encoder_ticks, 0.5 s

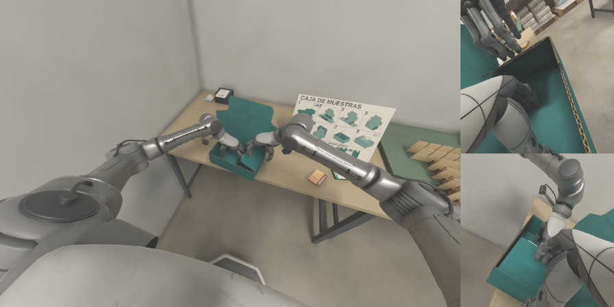R joints 56 30 -60 103 67 -62 -5, 592 51 898, 0 0 -100, 18 98 0, 70, tips 12 8 134, 25 93 135, 7 95 135, -11 95 131. L joints 37 44 -42 93 82 -65 -45, 623 197 798, 0 0 -100, -15 99 0, 76, tips 11 -5 134, 25 -97 135, 7 -98 134, -11 -99 131. Torso joints 744. Base. Camera 127 26 1439, 61 22 -76, 33 -94 0
2688,2394,1370,3221,2813,1346,1997,70,12,8,134,25,93,135,7,95,135,-11,95,131,2472,2548,1575,3107,2980,1304,1537,76,11,-5,134,25,-97,135,7,-98,134,-11,-99,131,744,0,0,2048

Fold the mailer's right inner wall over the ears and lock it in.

2663,2356,1340,3152,2792,1388,1941,58,13,14,134,25,87,135,7,86,135,-11,88,131,2471,2544,1570,3099,2976,1304,1536,77,11,-4,134,25,-98,135,7,-99,135,-11,-99,131,743,0,0,2048
